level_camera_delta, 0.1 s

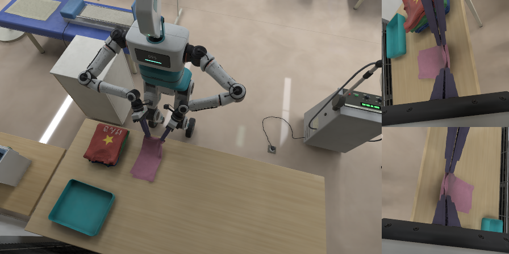R -235 1227 570, 25 76 -59, -21 -56 -81, 2. L -143 1227 546, -49 77 -41, 20 56 81, 2. Base. Camera 2100, 2 89 46, 100 -2 0

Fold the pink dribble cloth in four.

R504520517501500499498 L504520517501500499498 B500500500
